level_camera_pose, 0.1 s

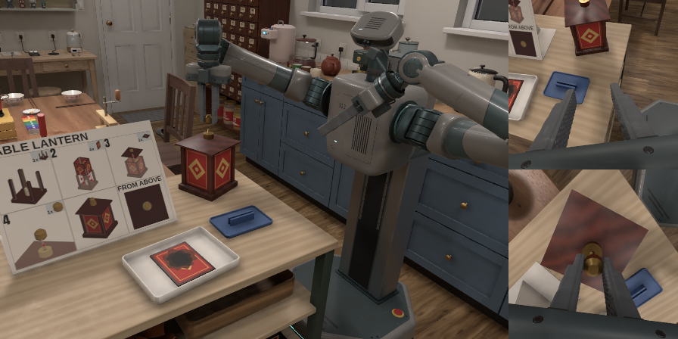R -126 381 1199, 0 100 0, 97 0 -26, 27. L 207 321 978, -60 69 41, 56 -1 83, 50. Base. Camera 626, 2 42 91, 100 -4 0
R468595550500600500597500474027 L552580495440569541556499583050 B500500500

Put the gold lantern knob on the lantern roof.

R468599551500600500597500476019
